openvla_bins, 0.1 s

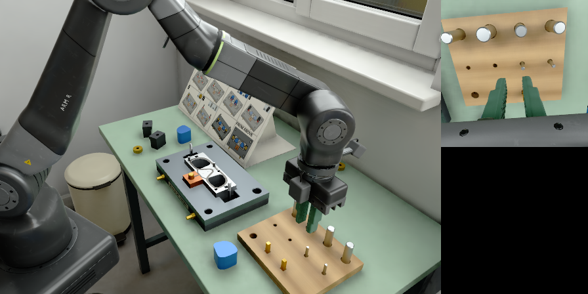R 166 143 707, 0 83 56, 53 48 -70, 20. Camera 611, 0 -83 -56

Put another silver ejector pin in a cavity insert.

129 134 130 128 128 128 45
